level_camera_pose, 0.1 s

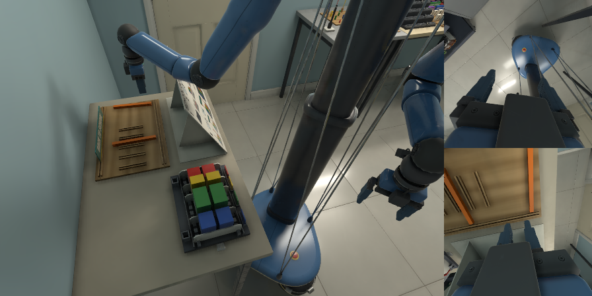R -317 614 860, -2 100 5, -26 -5 96, 28. L 460 608 324, 0 100 0, -87 0 49, 94. Base. Camera 762, 2 76 66, 100 -3 0
R421654465498600505474495596028 L615652331500600500413500549094 B500500500

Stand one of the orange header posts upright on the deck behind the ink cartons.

R419663474499600502479498598028
